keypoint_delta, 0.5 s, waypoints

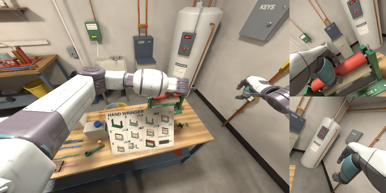R 556 373 428, 19 88 43, 36 -47 81, 23, tips 22 28 153, 22 89 155, 9 54 92. L 182 520 569, -4 99 16, 20 17 -97, 39, tips 22 -29 153, 34 -88 154, 9 -88 155. Base. Camera 728, 0 69 72, 100 0 0

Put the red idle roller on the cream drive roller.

R500499500499502496502498503t500500500i500500500m500501500 L500520499497498515503503487t503464488i498518495m499517494 B500500500
